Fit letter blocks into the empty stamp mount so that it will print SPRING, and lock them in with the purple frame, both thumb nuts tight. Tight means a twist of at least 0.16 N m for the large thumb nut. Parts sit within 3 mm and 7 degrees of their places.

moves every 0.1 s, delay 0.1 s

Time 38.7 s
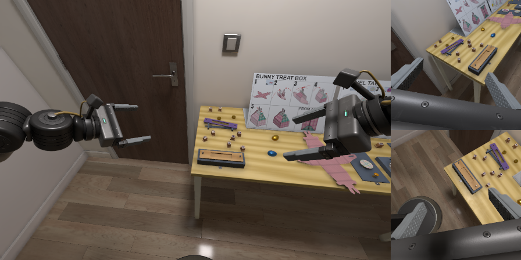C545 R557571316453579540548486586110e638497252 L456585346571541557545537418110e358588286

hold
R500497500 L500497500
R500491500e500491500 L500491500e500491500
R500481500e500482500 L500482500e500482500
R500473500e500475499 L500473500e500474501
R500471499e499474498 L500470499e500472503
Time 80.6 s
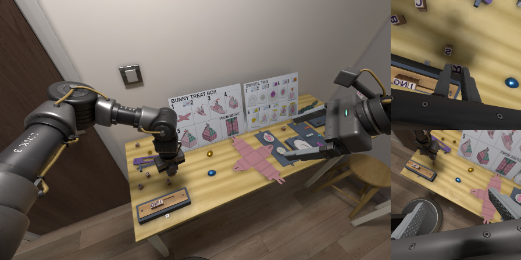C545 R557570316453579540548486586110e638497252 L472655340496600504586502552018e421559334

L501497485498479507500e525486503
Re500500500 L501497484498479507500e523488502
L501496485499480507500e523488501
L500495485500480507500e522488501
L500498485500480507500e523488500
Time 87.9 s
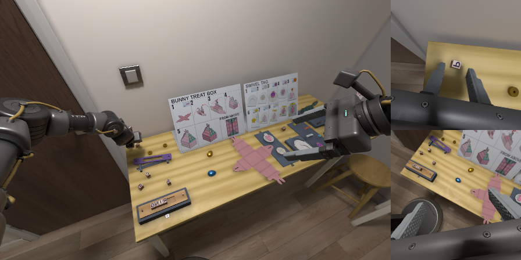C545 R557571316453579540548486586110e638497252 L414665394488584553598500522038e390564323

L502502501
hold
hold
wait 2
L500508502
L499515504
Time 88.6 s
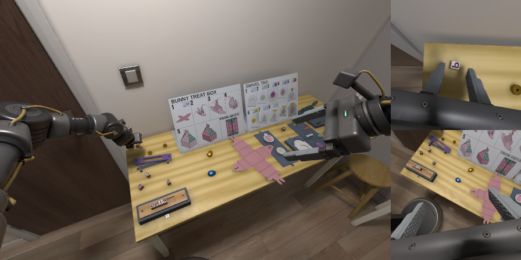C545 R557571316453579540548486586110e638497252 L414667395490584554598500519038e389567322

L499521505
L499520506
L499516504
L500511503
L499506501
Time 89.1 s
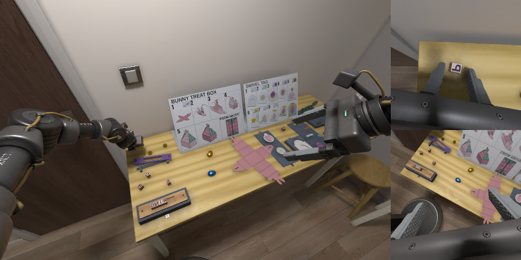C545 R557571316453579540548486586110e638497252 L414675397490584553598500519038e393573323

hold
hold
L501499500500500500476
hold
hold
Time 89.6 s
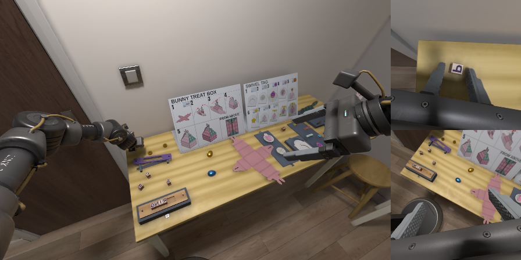C545 R557571316453579540548486586110e638497252 L414676397490584553598500519038e394575323

L500500500
hold
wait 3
L500493500
L500484499500499500500
L502471497500495499500
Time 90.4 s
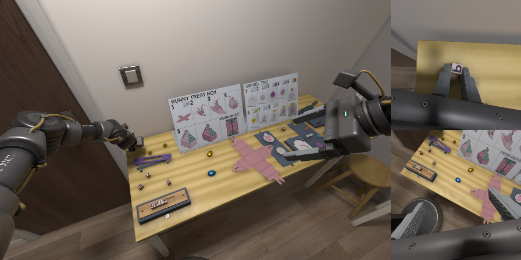C545 R557571316453579540548486586110e638497252 L414676397490584553598500519018e394574323

L506465491500489498500
L514466483501483497500e498479503
L520473475501480497500
L524481469501479497500
L526487467500478498500
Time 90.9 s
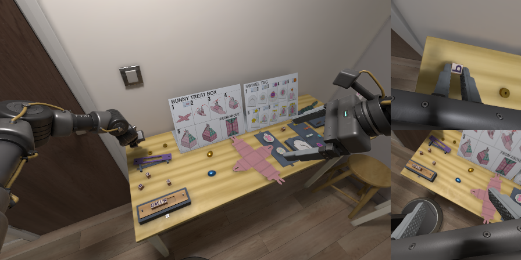C545 R557571316453579540548486586110e638497252 L418662392483584552593496537018e391565324

L527492466500478500500
L528495465499478501500e540504516
L528496464499478501500e549499517
L528495464498478502500e554493517
L528495463497478503500e561486516
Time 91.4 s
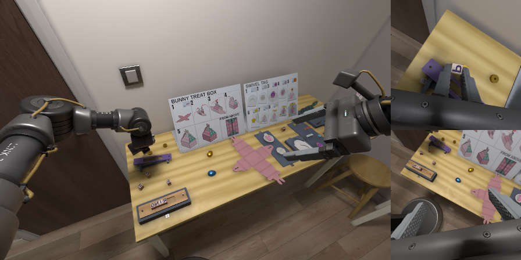C545 R557571316453579540548486586110e638497252 L432657374466584542572494569018e410565331

L528495462497478503500e564482513
L528495462497478503500e565479509
L528495462496478503500e560481504
L528495462496477502500e556485501
L528495462496477502500e547488497
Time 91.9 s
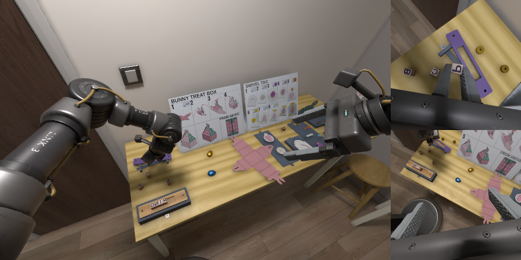C545 R557571316453579540548486586110e637497252 L444654358452584526547500588018e433558335

L528496462496478501500e543489496
L529495462497478500500e538489495
L530496462498478500500e536490494
L530496462498478500500e534489492
L530498462499478500500e532490492
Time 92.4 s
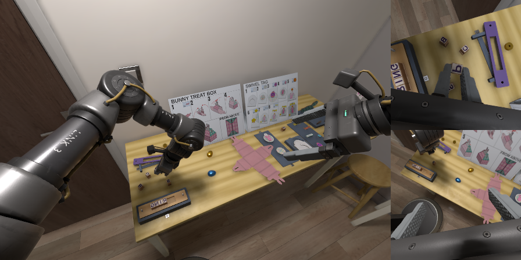C545 R557571316453579540548486586110e637497252 L458652340446584503512504599018e453552333

L529499462500478500500e528491492
L528505462502478500500e521502494
L524511464503479501500
L516520470503481501500
L506527479502484501500
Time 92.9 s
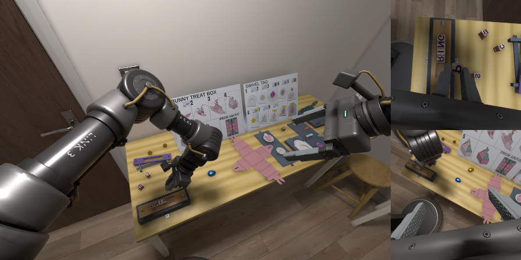C545 R557571316453579540548486586110e637497252 L471653323447584485477502597018e465551330

L499527489
L496520495501496500500
L497510498
hold
hold
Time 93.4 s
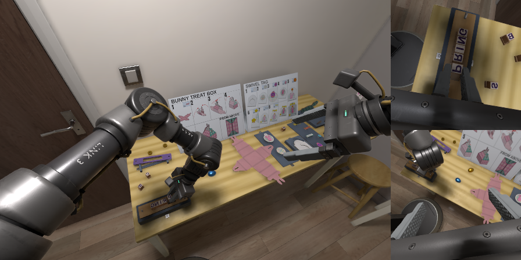C545 R557571316453579540548486586110e638497252 L472663316449584480462500593018e465562329

L500500500
hold
L499501500
L497503499
L496505499
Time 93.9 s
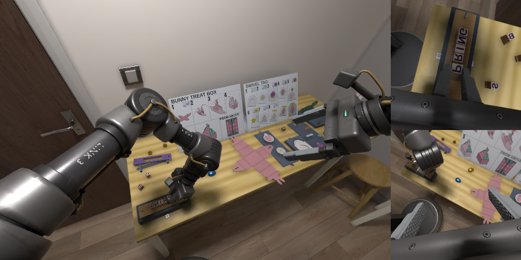C545 R557571316453579540548486586110e638497252 L472664316449584480463500593018e465562329

L497505499
L499504500
L500504500
L500504500
L500505500
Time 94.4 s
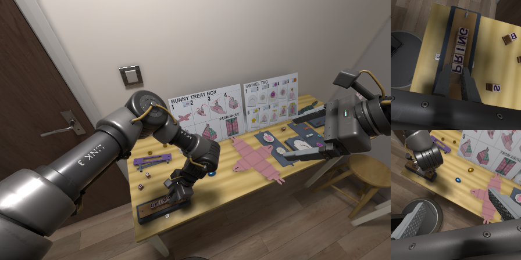C545 R557571316453579540548486586110e638497252 L471666316449584480463500593018e465563329

L500504500
hold
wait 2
L500501500500500500511
hold
hold
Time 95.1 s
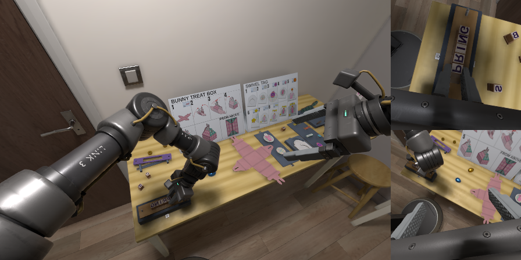C545 R557571316453579540548486586110e638497252 L471667316449584480463500593023e465565329

hold
L499495500
L499488499
L500481500501500497500
L501479501504499492500
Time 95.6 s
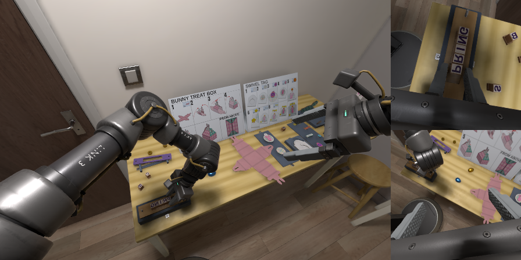C545 R557571316453579540548486586110e637497252 L471666316449584480463500593029e464563329

L500479505507499487509e466471512
L499482509508498483500
L497487514509498481500
L494495519509498481500
L492501522510498480500
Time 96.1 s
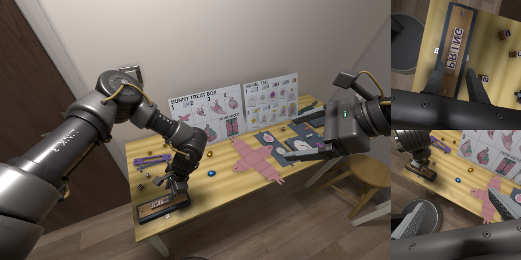C545 R557571316453579540548486586110e638497252 L471657319468594488461498592038e448552334

L492504523510498480500
L492505522510498480500
L492505522509498480500
L492505522509498480500e437509489
L493506521509498480500
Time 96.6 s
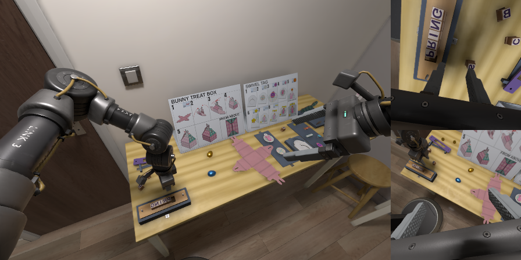C545 R557571316453579540548486586110e638497252 L467659330500600504457497590038e419552334

L494508520509498480500
L497512518508498480500
L500515515508498481500
L503518510507499483500
L504515506506499487500
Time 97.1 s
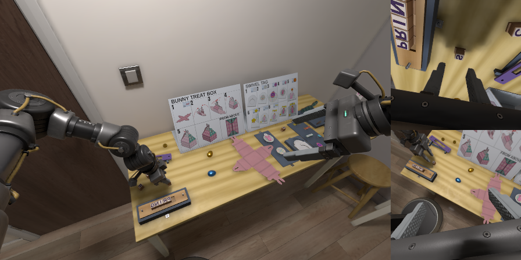C545 R557571316453579540548486586110e638497252 L466663339532593518453499588038e392562325

hold
hold
L501500500
hold
L500502500
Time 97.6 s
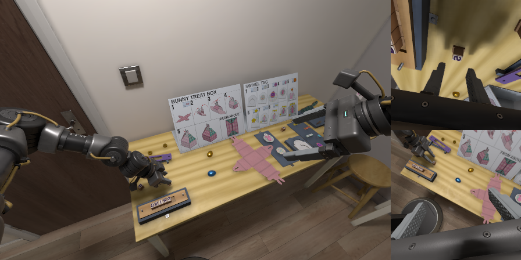C545 R557571316453579540548486586110e638497252 L466667341542588523452500588038e386569320

L502508501
L504514501
L505519502e510512503
L504520502e510511503
L503516502
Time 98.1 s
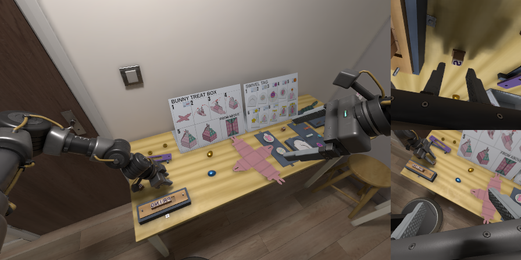C545 R557571316453579540548486586110e638497252 L468671341542588523452500588038e388572321

L503512501
hold
hold
hold
L500500500500500500477
hold
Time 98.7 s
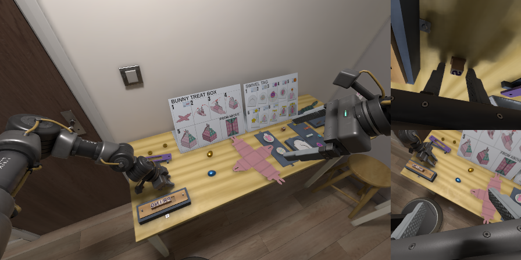C545 R557571316453579540548486586110e638497252 L469676342542588523452500588038e390575321

hold
hold
hold
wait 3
L499492499
L500483499
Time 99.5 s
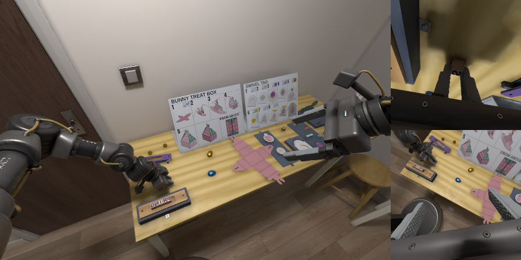C545 R557571316453579540548486586110e638497252 L469676342542588523452500588018e390575321

L502471497500502500500
L506465492500503500500
L513464479500504500500e501475506
L519468465500504500500
L524475456499505500500
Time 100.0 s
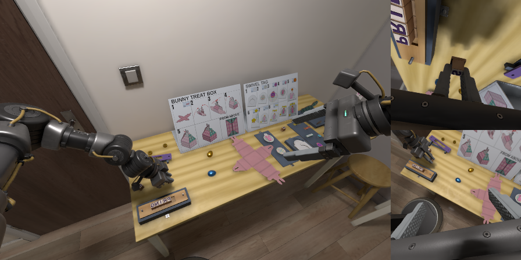C545 R557571316453579540548486586110e638497252 L472662337543588521456500590018e389567322

L525481455499505500500
L516498464500504500500
L506515475500504500500
L498523486
L495519494
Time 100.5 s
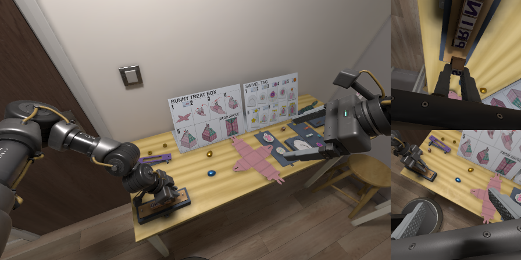C545 R557571316453579540548486586110e637497252 L479660320544588518462500593018e394568325

L496511498
hold
hold
hold
hold
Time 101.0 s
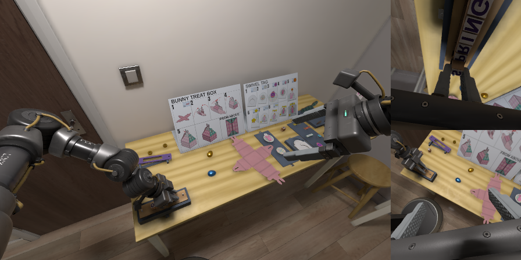C545 R557571316453579540548486586110e637497252 L478664319544588518462500593018e392572323

L498502499
L497504498
L497505498e498502499
L498504499e499502499
L500504500e499503499
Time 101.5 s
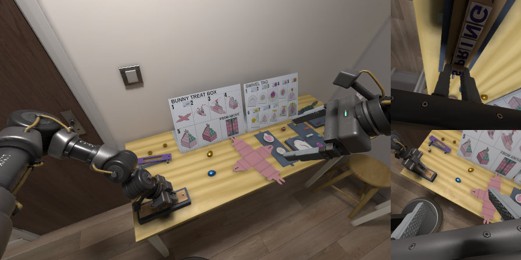C545 R557571316453579540548486586110e638497252 L477665319544588518462500593018e392573323

L500504500e499503499
L500505500e500504499
L500505499e501503500
hold
L500501500
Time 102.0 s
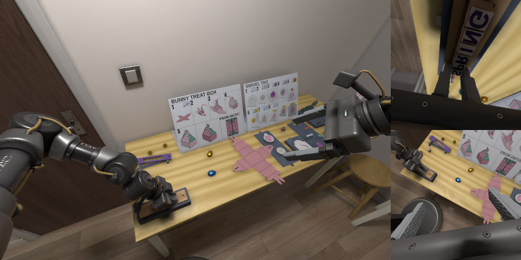C545 R557571316453579540548486586110e638497252 L477667318544588518462500593018e392575322

hold
hold
L500501500500500500511
hold
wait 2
L500495500
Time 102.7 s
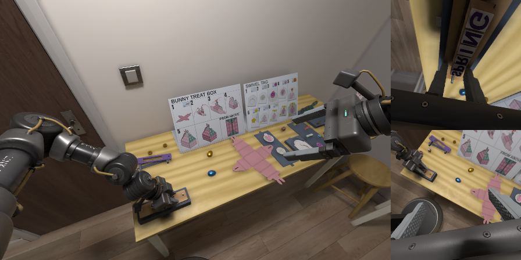C545 R557571316453579540548486586110e638497252 L477668318544588518463500593029e392575322

L500488500
L499477502500501500500
L497467504500502499500
L490465514501503499527
L479471529500504499500e476465492
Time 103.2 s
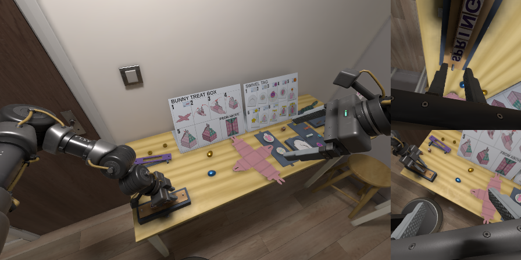C545 R557571316453579540548486586110e637497252 L476658320545588517464500593029e391569323

L469484542500504500500
L464495549500504499500
L462503551500504499500
L463505551500504499500
L463506551500503500500e493495495
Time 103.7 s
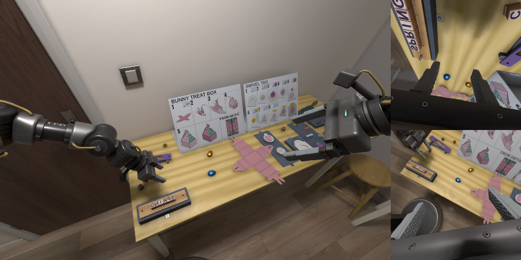C545 R557571316453579540548486586110e638497252 L461653340547587514470500596056e379558317

L464506550500503500500e498497499
L463507551501503500500e503499503
L464510551501504499500e507505505
L470515546501503499500
L479525537500503499500
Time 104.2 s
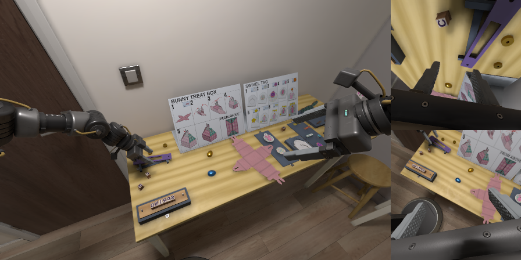C545 R557571316453579540548486586110e637497252 L444657365549586512476500597056e378558317

L490529524500503500500
L498526513501503500500
L502518505501503500500
hold
hold
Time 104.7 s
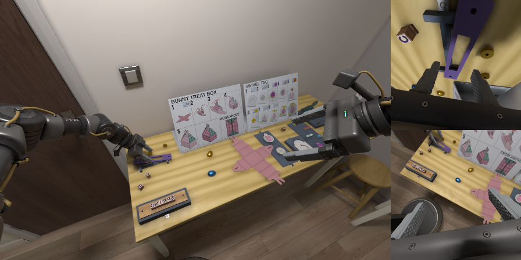C545 R557571316453579540548486586110e637497252 L441668373550586509482500598056e386567320

hold
hold
L502505500
L504510500
L505514500
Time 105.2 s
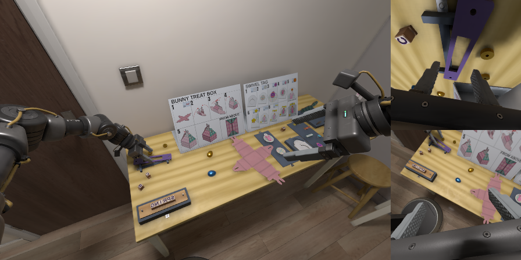C545 R557571316453579540548486586110e638497252 L441669373550586509482500598056e386568321

L504514501
L503512501
L502510500
L501506500
hold
